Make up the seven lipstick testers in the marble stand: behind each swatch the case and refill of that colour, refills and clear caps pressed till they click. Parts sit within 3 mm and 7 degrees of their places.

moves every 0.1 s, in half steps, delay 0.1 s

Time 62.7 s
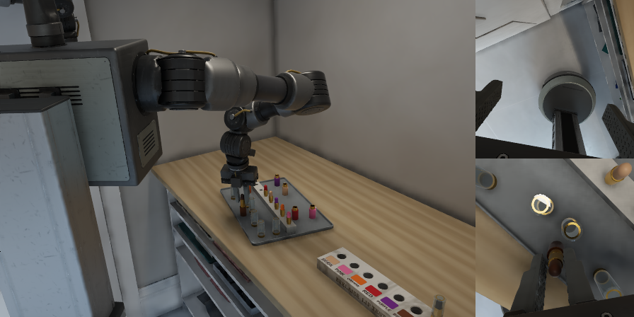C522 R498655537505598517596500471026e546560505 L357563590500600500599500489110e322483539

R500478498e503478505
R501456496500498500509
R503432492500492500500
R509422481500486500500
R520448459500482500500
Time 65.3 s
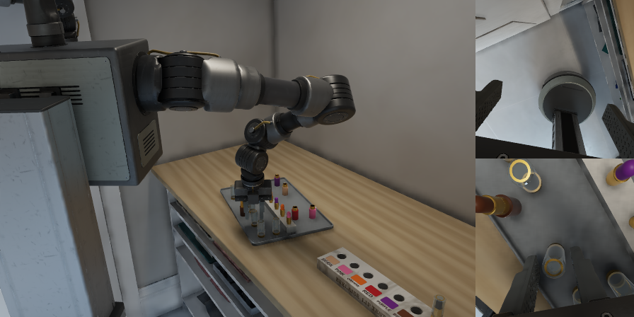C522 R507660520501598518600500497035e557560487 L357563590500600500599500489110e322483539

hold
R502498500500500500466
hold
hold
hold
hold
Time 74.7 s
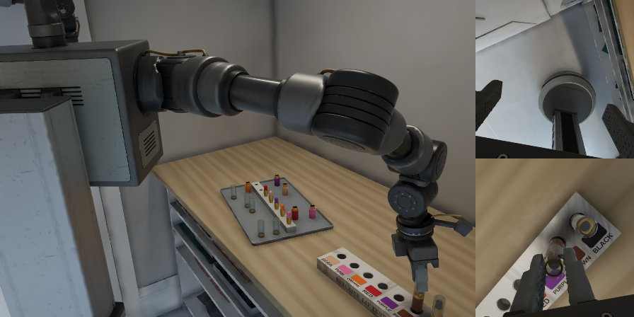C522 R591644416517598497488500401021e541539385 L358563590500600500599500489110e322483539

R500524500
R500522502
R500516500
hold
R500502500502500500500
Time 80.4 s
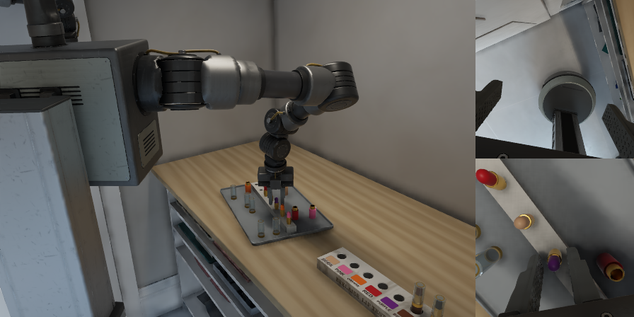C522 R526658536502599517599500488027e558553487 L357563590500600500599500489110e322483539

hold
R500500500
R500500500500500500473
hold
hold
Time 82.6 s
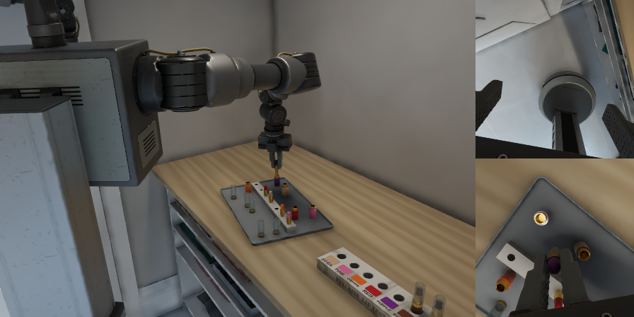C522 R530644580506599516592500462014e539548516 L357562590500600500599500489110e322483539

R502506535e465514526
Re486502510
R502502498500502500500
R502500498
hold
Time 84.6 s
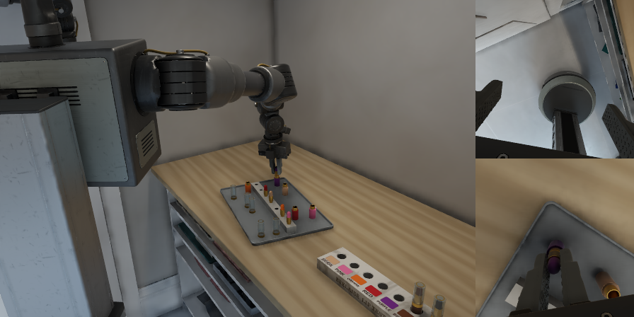C522 R531654589508598516589500454014e527557525 L357562589500600500599500489110e322483539

R500514500
R502502498
R502488498
R500476498
R500474500
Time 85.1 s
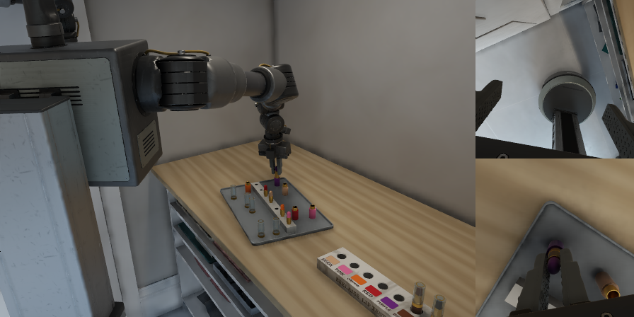C522 R531654589508599515589500455014e528557525 L357563590500600500599500489110e322483539

hold
R498494498
hold
hold
hold
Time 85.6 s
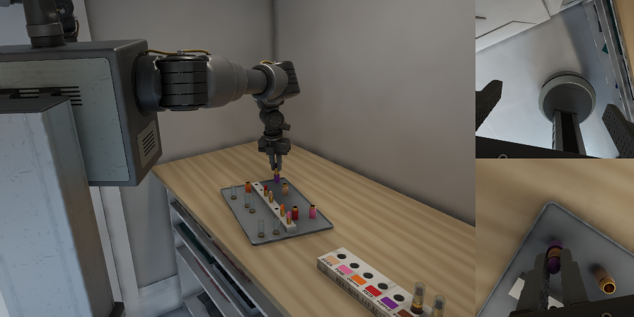C522 R531651589508599515589500455014e529555524 L357562590500600500599500489110e322483539

hold
hold
hold
hold
hold
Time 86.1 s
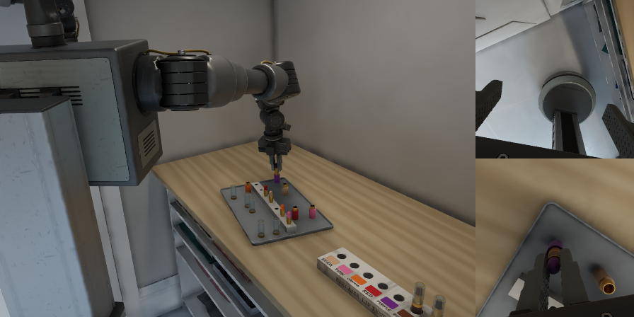C522 R531651589508599515589500455014e529555524 L357563590500600500599500489110e322483539

R502512500
R500524500
R500524500
R498514500502500500512
R500504500
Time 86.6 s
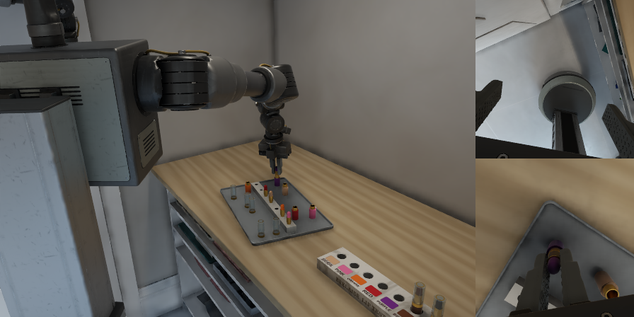C522 R531654589508599515589500454014e527557525 L357563590500600500599500489110e322483539

hold
hold
R498500498500498500509
R487494483500492500500e518484491
R472486462500484500500
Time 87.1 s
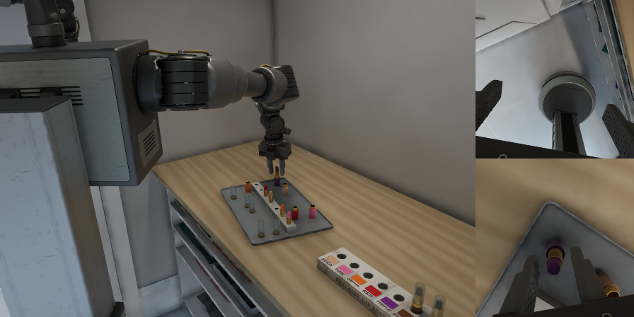C522 R531655589508598516589500455035e528558524 L357563590500600500599500489110e322483539

R456478437500478500500
R443474421500476500500
R437476411500478500500
R435478409500478500500
R435482409498478500500e535486466
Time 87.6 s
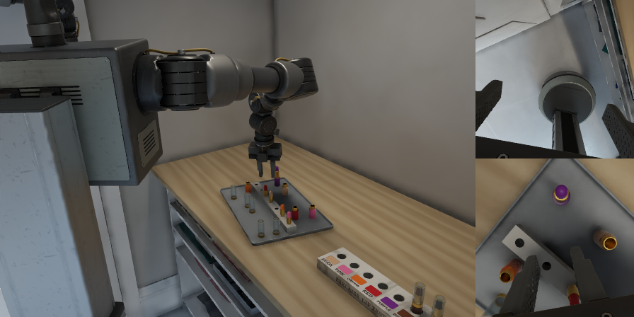C522 R520650573505598517596500470035e539552515 L357562590500600500599500489110e322483539

R435486411498478500500e527486472
R436494413498478502500e520496477
R442500418500478502500e513502482
R453506435500476502500
R466508453500478500500
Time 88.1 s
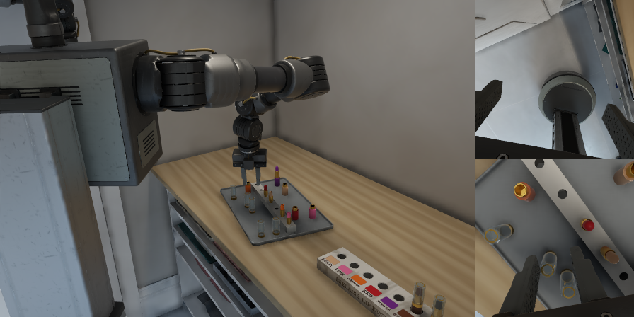C522 R505648553502598518599500488035e546550509 L357563590500600500599500489110e322483539

R482508474498486500500
hold
hold
hold
hold
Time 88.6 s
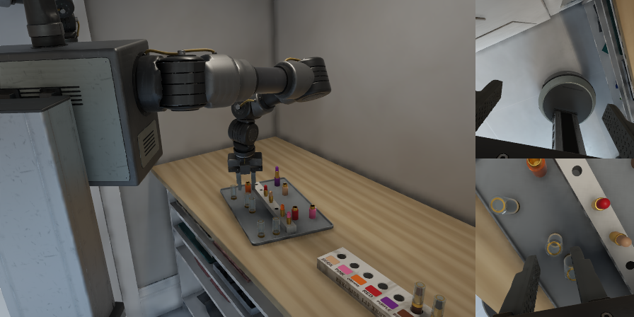C522 R502649549501599517600500496035e546551508 L357563590500600500599500489110e322483539

R501512506
R500526510
R500542510
R499548506
R500542502
R500532498
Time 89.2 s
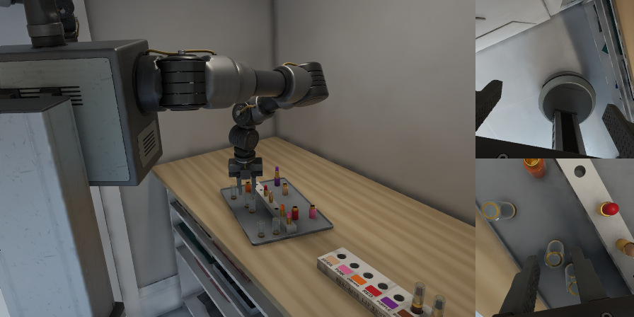C522 R502656551501599517600500496035e545555509 L357563590500600500599500489110e322483539

R500518498
R500510498
hold
hold
R500500500
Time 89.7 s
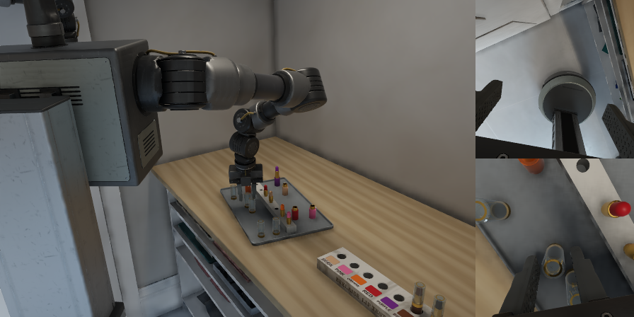C522 R502660551501599517600500496035e544558509 L357563590500600500599500489110e322483539

R500500500500500500466
hold
hold
hold
hold
hold
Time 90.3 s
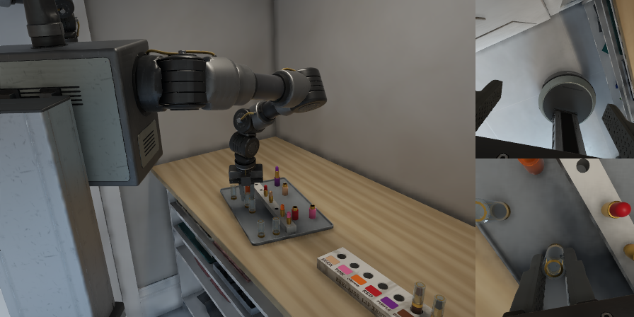C522 R502660551501599517600500496021e544558509 L357563590500600500599500489110e322483539

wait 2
R503476505500508500500
R511452516500516500500
R529432542502522500500e507452505
R547428563500522500500
R562430582500522500500
R567438589498522500500
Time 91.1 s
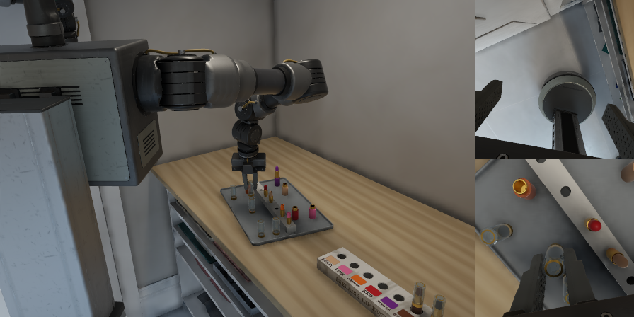C522 R507650557502598518599500485021e545551510 L357562590500600500599500489110e322483539

R570448594500522500500
R572458596500524500500
R571470592500522498500
R566482587500522498500
R552494570502522498500e455496545
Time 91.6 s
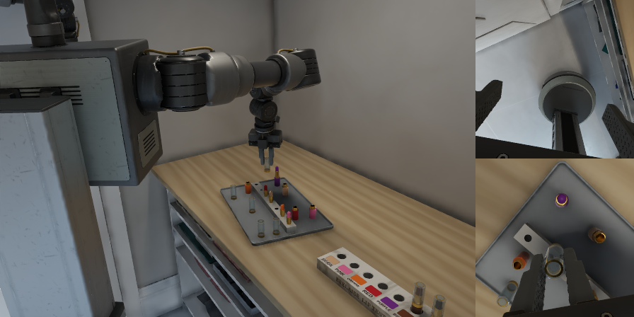C522 R523638578505599516594501467021e540546516 L357563590500600500599500489110e322483539

R537502551502522498500e461502536
R521504528
hold
R502500500500502500500
hold
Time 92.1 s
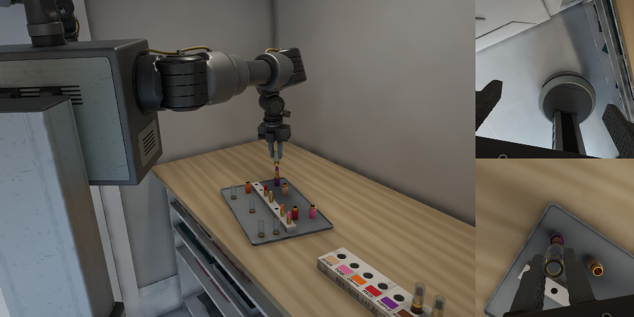C522 R531638589508598516589500455021e533546523 L357563590500600500599500489110e322483539

hold
hold
hold
R500512502
R500524500
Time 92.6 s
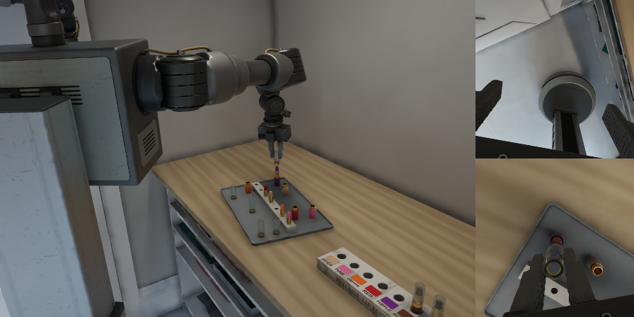C522 R531638589508599515589500454021e533546523 L357563590500600500599500489110e322483539

R500536500
R502540500
R502542500
R500542500
R498536500
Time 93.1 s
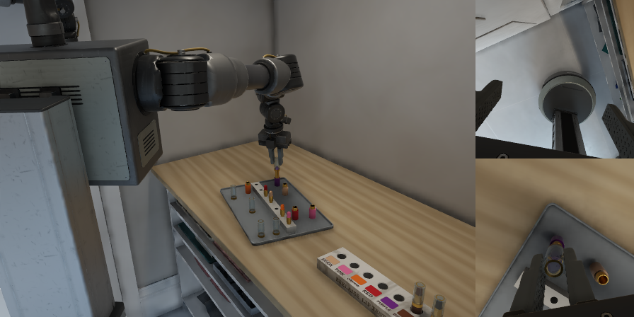C522 R531646589508599515589500454021e530551524 L357563590500600500599500489110e322483539

R498530500
R500526498
R502532498
R502526502
R500530500
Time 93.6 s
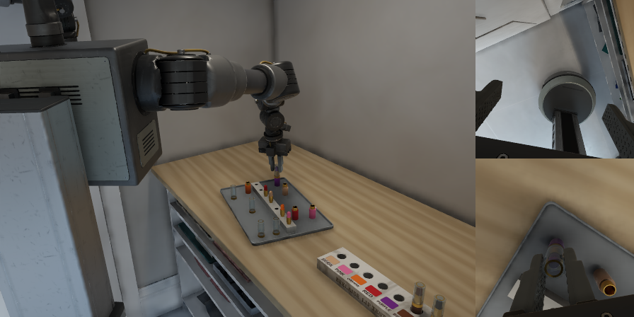C522 R531652589508598516589500454021e528555524 L357562590500600500599500489110e322483539

R500530500
R500528500
R502516500
R502502500
R502488500
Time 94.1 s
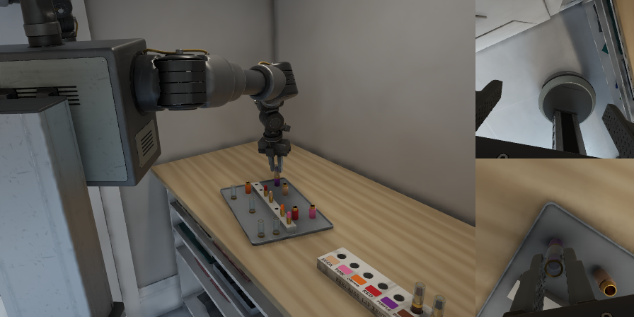C522 R531652589509598516589500454021e528556525 L357562589500600500599500489110e322483539

R500476500
R500474500
hold
hold
hold
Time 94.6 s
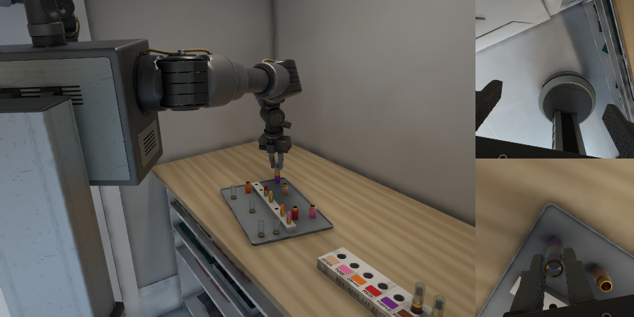C522 R531649589508599515589500454021e530553524 L357563590500600500599500489110e322483539

R500500502
hold
hold
R502476488500508500500
R509454475500516500500e532466481
